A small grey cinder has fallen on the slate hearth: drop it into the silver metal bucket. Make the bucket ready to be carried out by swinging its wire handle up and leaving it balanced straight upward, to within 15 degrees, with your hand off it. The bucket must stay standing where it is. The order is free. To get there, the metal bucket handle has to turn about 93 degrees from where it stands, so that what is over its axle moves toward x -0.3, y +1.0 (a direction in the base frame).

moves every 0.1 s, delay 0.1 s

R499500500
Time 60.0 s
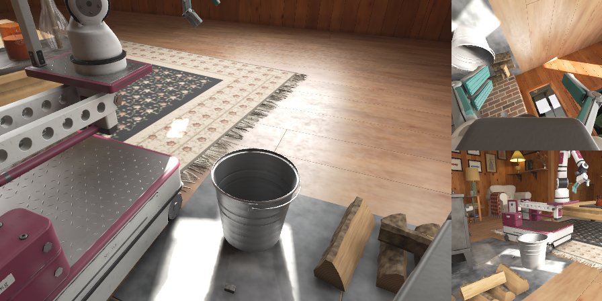C533 R484557550564577494550465579120e409440512

R503500492501501501500
R510501481503503503500
R515503469506506506500
R518503458507509508494
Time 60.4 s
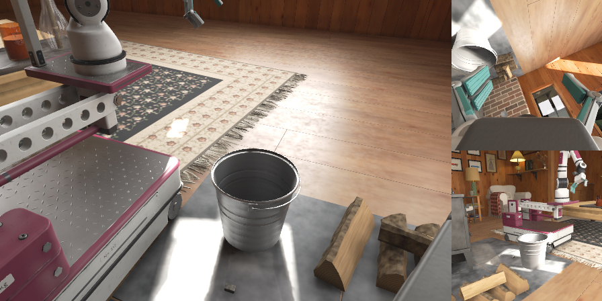C533 R488557542559580494556464575120e408440510

R519504453507510508500
R519506450507511508494
R517508450506511507500
R517509449506512506495
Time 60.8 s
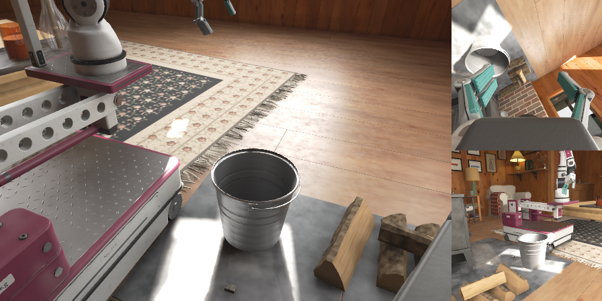C533 R497560520548587494571465560108e410440506

R515511449505512506500
R513513450504513506494
R512514449503514505500
R511515450502513504493
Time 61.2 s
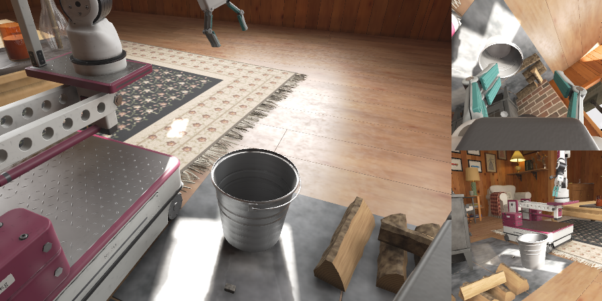C533 R503565498539592492585468542096e420442501

R509516450502514503500
R508518450502515502494
R507520451501515501500
R505522451500515500493
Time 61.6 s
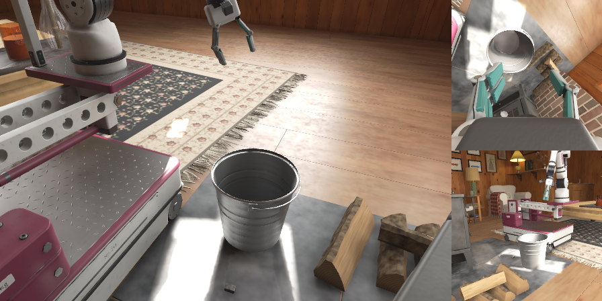C533 R507573476533593487593470522083e432446494

R504524451500516499500
R503526453500516499493
R502528453500516498500
R501529455500516497493
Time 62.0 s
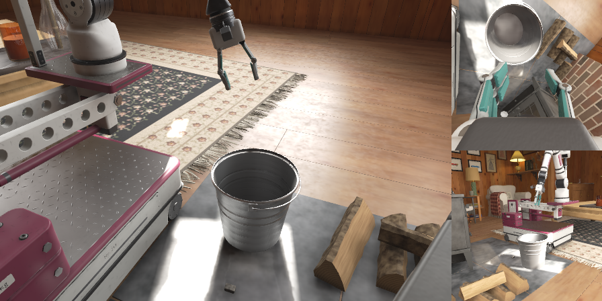C533 R509584455530593480595469498068e445453487

R499531456500516496500
R498534457500517495493
R497536459501517494500
R496538461501517493496
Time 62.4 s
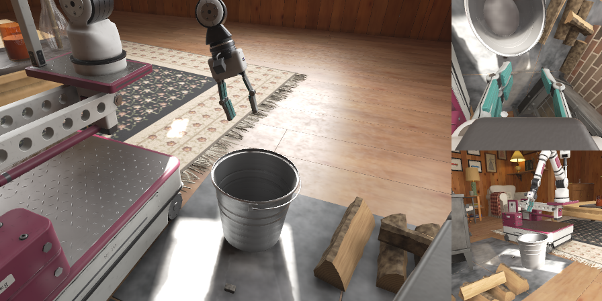C533 R508599435530592474589463475054e459464479

R495538464501516492500
R495540466502516492500
R494543467502517492500
R493543470503516491500
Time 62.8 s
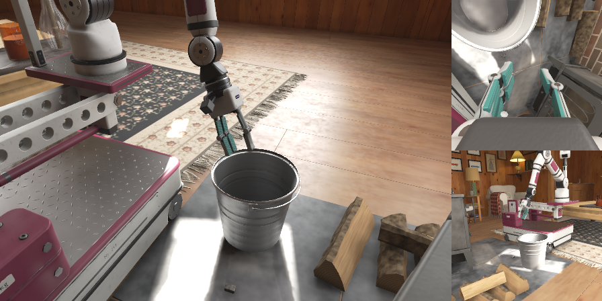C533 R505616420533589468576455453050e469479468

R493544472504516491500
R493545474504516491500
R494544478505515490500
R493545481506514490500
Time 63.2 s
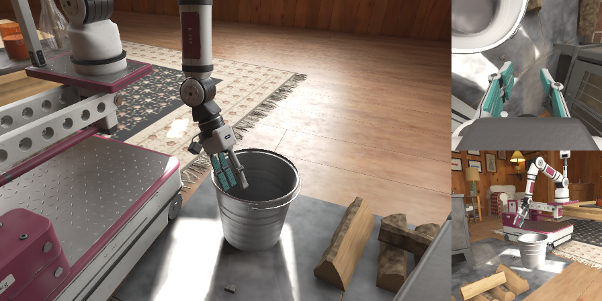C533 R502636408537586465555450434050e473498452

R493545483507514490500
R494545484508514490500
R494545486508514491500
R494546488509514491500e481547466
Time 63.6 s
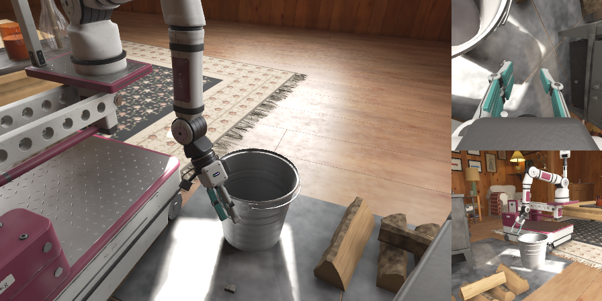C533 R499656400541585466532452419050e468517437

R495544491510514491500e475546466
R495543492510513491500
R496543494511513492500
R497541495511513492500
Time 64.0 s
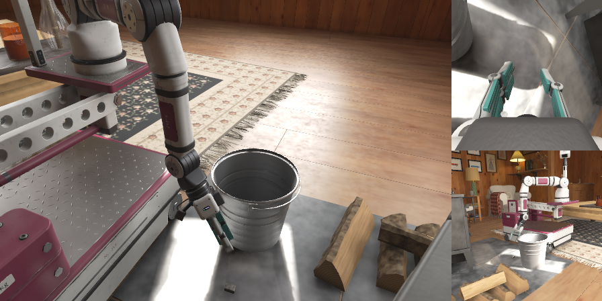C533 R496676396544584470508463408050e457537423

R498540496512512493500
R499539497512512493500
R500538497512513494500
R501537499512513494500
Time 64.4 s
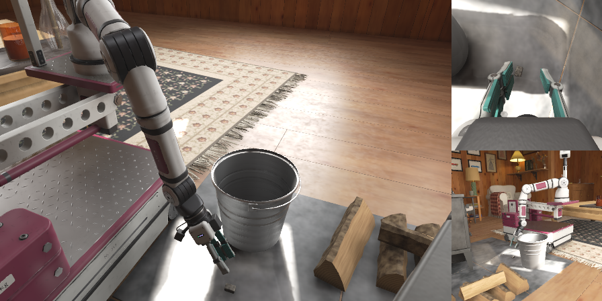C533 R496693395547585476487480403050e444556417

R503533499511512494500
R504527499510511496500
R505521499508510497500
R504514499505507497500
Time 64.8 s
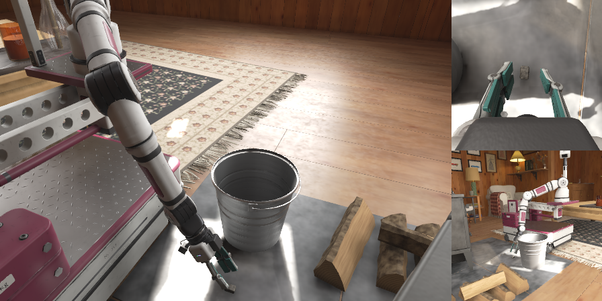C533 R498705394549585480469495405050e435572418

R502508499503504498500
hold
hold
R500500500
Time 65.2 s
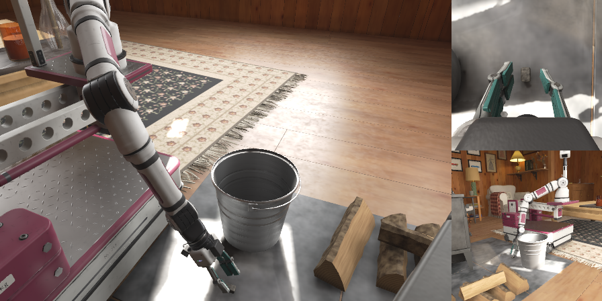C533 R498707394549585481466499406050e433575418

R500502500
R501504500
R501506500
R501506501
R501505501
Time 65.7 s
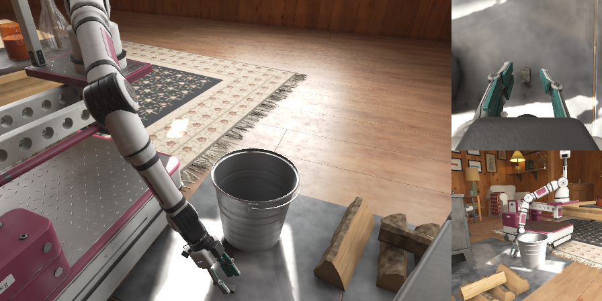C533 R498709394549585481466498406050e433578419

R501505501
R501505500
R502505499
R502505499
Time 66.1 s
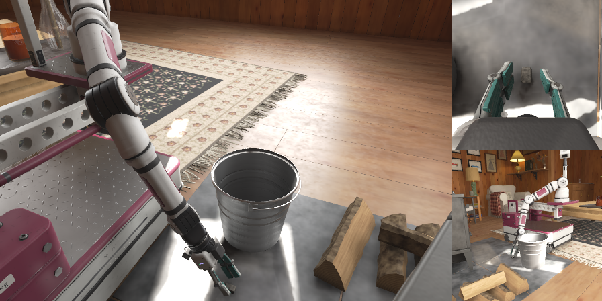C533 R499711394549585481466498406050e433581421

R502506500
R503505500
R503505499
R503504499
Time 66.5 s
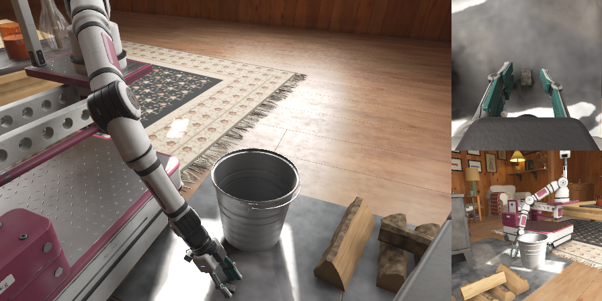C533 R500714394549585481466498406050e433584423

R503504499
R500500500
hold
hold
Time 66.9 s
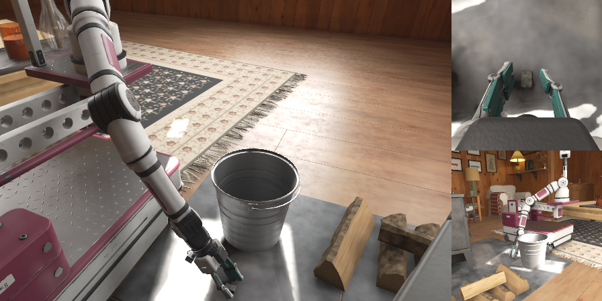C533 R501714394549585481466499406050e433584423

hold
hold
hold
R500500500500500500460
R500499500500501500460
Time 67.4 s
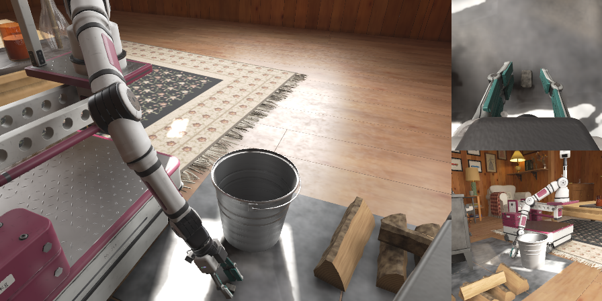C533 R501714394549585481466499406049e433584423

R499499500500501500460
R499500500500500500468
hold
hold
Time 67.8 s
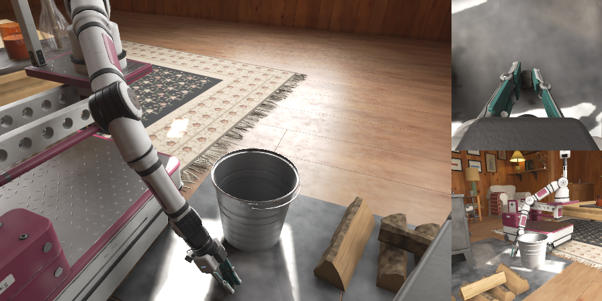C533 R500714393549585481465499406021e433583422

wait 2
R501488501499500500500
R502474502
R504461501499500499500
R505453502498501499500
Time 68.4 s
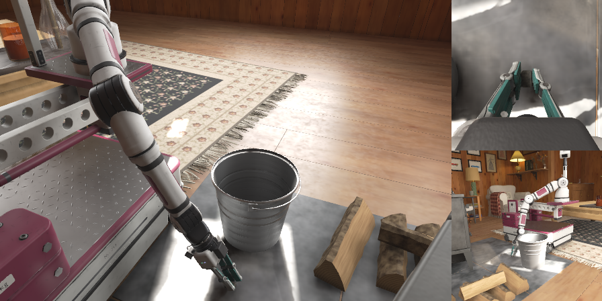C533 R501706394549584479465498406021e437571418

R508449503498501499500
R510448505497501499500
R513450506497501499500e519450502
R515450507497502498500
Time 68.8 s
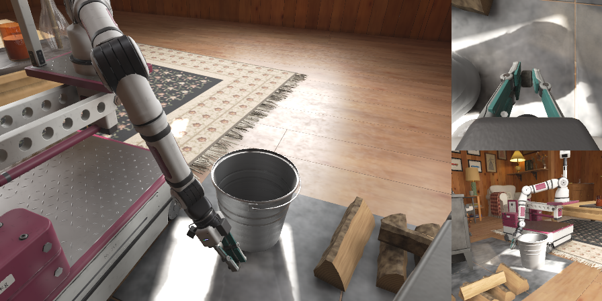C533 R505684395551582475464494407021e446547417

R516451508497502498500
R517452510497502499500
R520452511497502499500
R522453513497502499500
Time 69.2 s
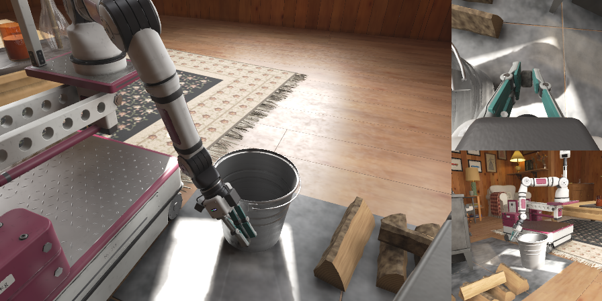C533 R512662399552580470460491409021e454526422

R522455515498502500500
R523456518498502500500e522461529
R526458521499502500500e522463533
R527462524500502501500e523467537
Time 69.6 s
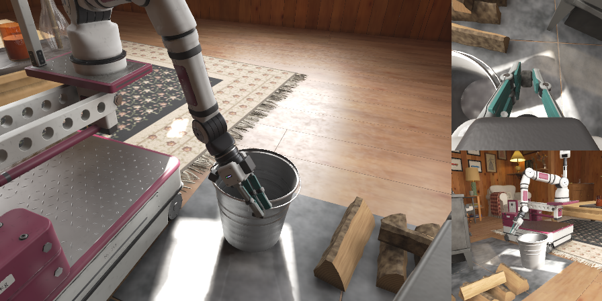C533 R522642406551579465458488410021e463508434

R527468528501503502500e524472541
R528474534502503502500
R525490540505503503500
R521505544507502503500
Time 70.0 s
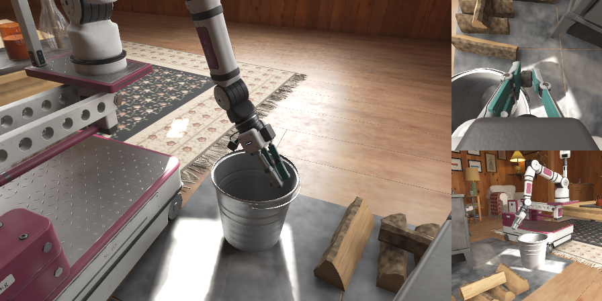C533 R534629419548581466454489412021e473498452

R511523541507502502500
R502536537506501502500
R495543530506501501500
R492545524505501500500
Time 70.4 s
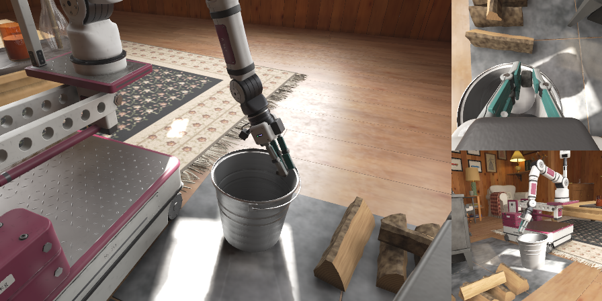C533 R538640436543586472452496412021e480507458

R489548521505500499500e503544481
R488549518504500499500e500546480
R488550514504500498500
R489550511503500498500
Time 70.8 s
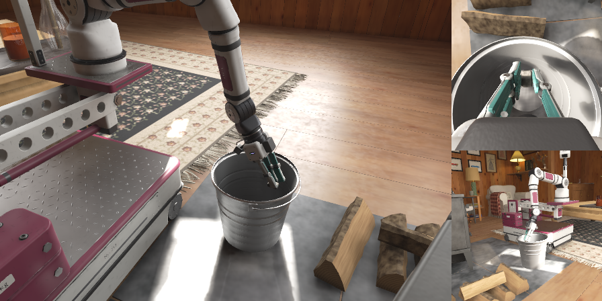C533 R533662445543587478451502413021e481526451

R491550508503500498500
R494549505502500498500
R497547503501500498500
R502540500501500498500e494544500
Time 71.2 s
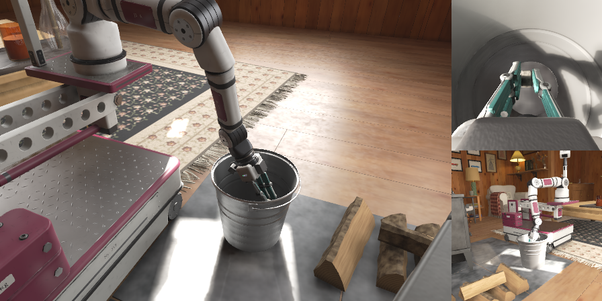C533 R530684448546587481451506413021e480548448

R505530498e495534502
R505520497500500500531e497525503
R503510498500500500500e499513503
R501503500e501505503
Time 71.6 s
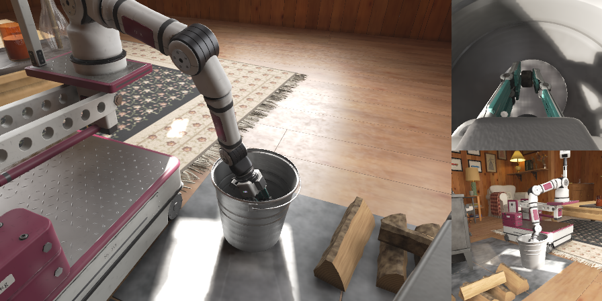C533 R532695447546587481451507413032e478559449

hold
hold
hold
R495489501
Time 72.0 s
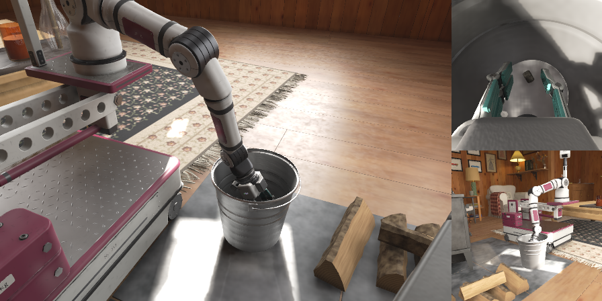C533 R532696447546587481451507413052e478558449

R492476503
R494463502501500500500
R498455500502500500500
R504451498503500500500
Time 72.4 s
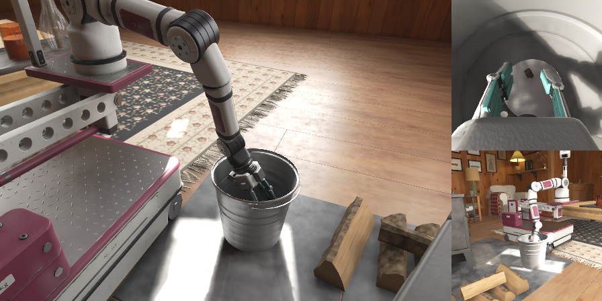C533 R530681448547587483451509413052e478543445

R509451498504500500500e497455496
R513451498504500501500e498454502
R515451498504500502500e500455508
R518452500504500502500e503457516
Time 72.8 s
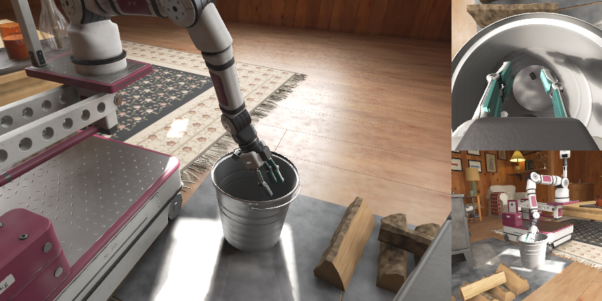C533 R535659447546588488451513414052e477522445

R519453502504500503500
R520454508504500505500
R521456513503501506500
R519463522500502507500
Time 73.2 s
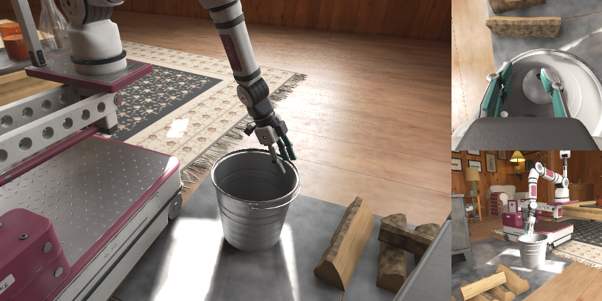C533 R544639450540591492450515415052e480503460

R517468531497503507500
R512479535493504507500
R506491535490504507500e516505594
R503499536488504507500e511518591
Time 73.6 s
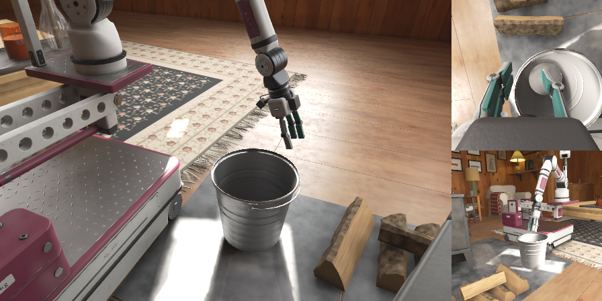C533 R550629464529594483445502417052e488497497

R501506536486504507500e506532597
R500510535484504508500e499546598
R498512531484505508500e493555585
R498515530484504509500e489560570
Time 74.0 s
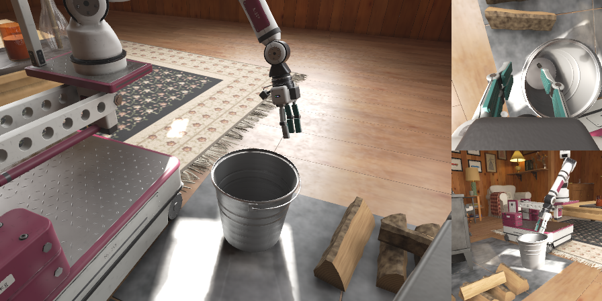C533 R550632478517591462441478423052e487513536

R498517525485504510500e489561550
R497519521486504511500e491562533
R496519517487504512500
R496520513488504512500
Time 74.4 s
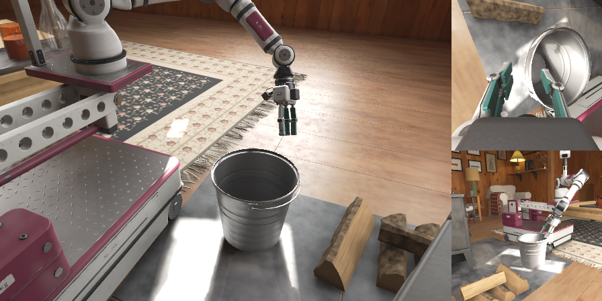C533 R549639488499582443442453433052e483537552

R496521507490504511500
R495520501493504509500
R496518495495502506500
R497514494497501503500
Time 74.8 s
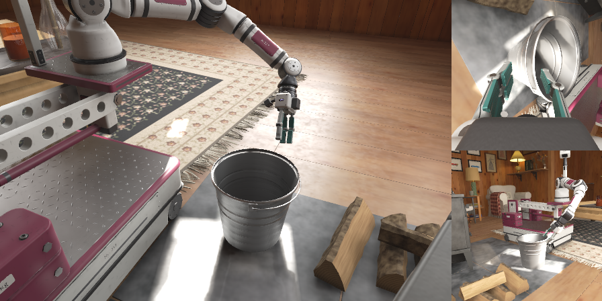C533 R548648489486573434447438443052e484554548

R498508496
hold
R499500500
hold
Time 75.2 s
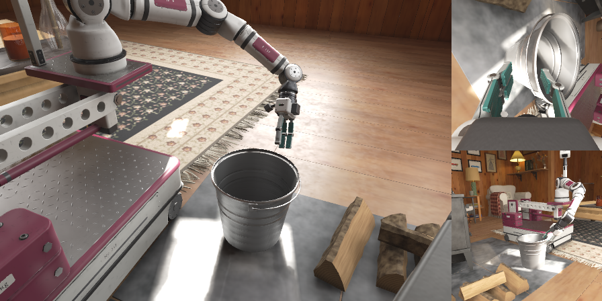C533 R547650488485573433447437444052e484557546

R499501496
R497506488
R495511481
R495514480
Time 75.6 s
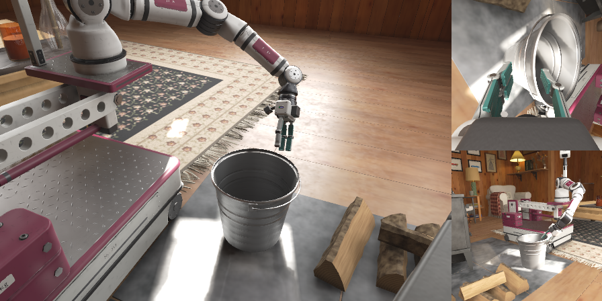C533 R546652483485573433447437444052e485558544

R495514481
R496510483
R496504486
R498495493
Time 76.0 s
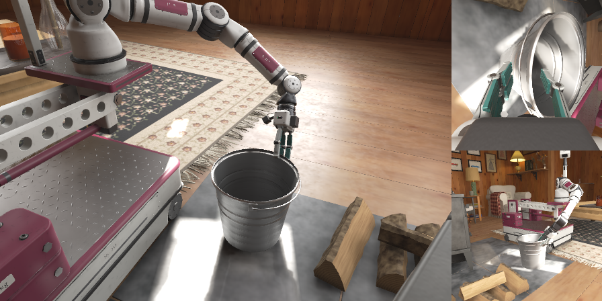C533 R545657476484573433447437444052e486560541

R498490499500501499500
R499489501500502498500
R499492500499503497500
R498493500499504496500
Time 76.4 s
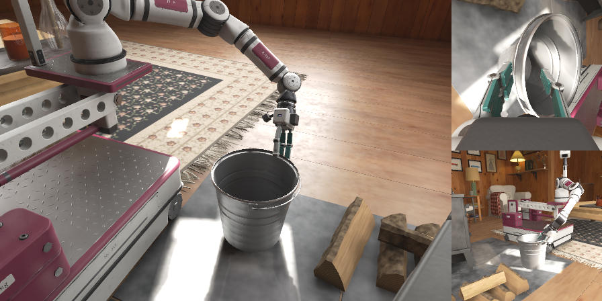C533 R545653476485573433444438445052e486557543

R497493500499504496500
R497492500499504497500
R497492500499504497500
R497493499499504496500
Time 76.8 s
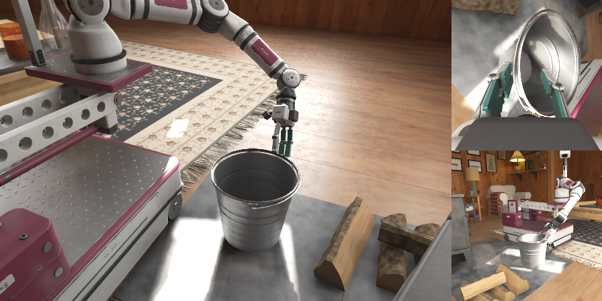C533 R544650476485573433437441450052e485554545

R496493499499505496500
R496493500499505497500
R495494500499504497500
R495494500499504496500
